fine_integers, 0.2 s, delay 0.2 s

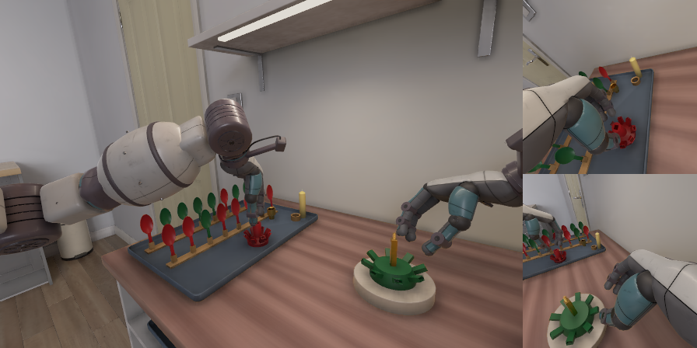R 871 -49 75, -43 38 -82, 66 75 0, 40, tips 22 28 153, 34 88 154, 9 89 154. L 762 291 84, 1 0 -100, -77 -63 0, 35, tips 22 -30 153, 34 -85 154, 9 -86 154. Base. Camera 348 -146 323, 70 68 -23, 68 -73 -7
87060,-4873,7455,-9018,-23839,-2893,4023,2152,2769,15285,3359,8787,15438,877,8878,15407,76228,29118,8375,-28368,13456,-92,3494,2176,-3027,15311,3358,-8541,15449,923,-8581,15446,0,0,0

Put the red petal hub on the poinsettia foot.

87093,-4872,7439,-9016,-23835,-2893,4022,2159,2791,15309,3358,8811,15443,875,8888,15403,76521,28736,5564,-28348,13483,-120,2196,2178,-3584,15310,3358,-7772,15449,922,-7775,15447,4,1,1
